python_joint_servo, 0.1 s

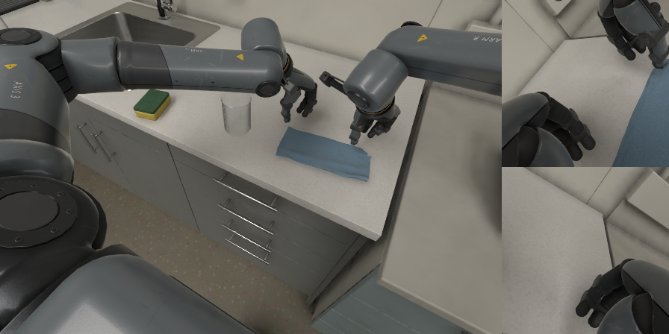R joints 103 28 -101 71 -104 68 -87, 633 31 51, 0 2 -100, 93 -38 -1, 34, tips 16 21 123, 26 72 124, 6 71 125, -13 40 66. L joints 60 75 -66 113 67 -49 33, 614 196 59, -2 1 -100, -90 44 2, 33, tips 16 -22 124, 26 -72 125, 6 -71 125, -13 -40 66. Torso joints 654. Camera 115 38 492, 53 31 -79, 50 -87 0
right.servo_j([1.805, 0.493, -1.767, 1.241, -1.818, 1.186, -1.523])
right.gripper.move(0.034)
right.move_thumb(0.016, 0.021, 0.123)
right.move_index(0.026, 0.072, 0.124)
right.move_middle(0.006, 0.071, 0.125)
right.move_ring(-0.013, 0.040, 0.066)
left.servo_j([1.055, 1.309, -1.153, 1.969, 1.173, -0.857, 0.573])
left.gripper.move(0.033)
left.move_thumb(0.016, -0.022, 0.124)
left.move_index(0.026, -0.072, 0.125)
left.move_middle(0.006, -0.071, 0.125)
left.move_ring(-0.013, -0.040, 0.066)
torso.move(0.654)

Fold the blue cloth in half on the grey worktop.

right.servo_j([1.814, 0.427, -1.777, 1.164, -1.783, 1.275, -1.415])
right.gripper.move(0.033)
right.move_thumb(0.017, 0.022, 0.123)
right.move_index(0.026, 0.071, 0.124)
right.move_middle(0.006, 0.071, 0.124)
right.move_ring(-0.013, 0.040, 0.067)
left.servo_j([1.068, 1.310, -1.143, 1.938, 1.304, -0.826, 0.354])
left.move_thumb(0.017, -0.022, 0.123)
left.move_index(0.026, -0.073, 0.125)
left.move_middle(0.006, -0.070, 0.124)
torso.move(0.651)
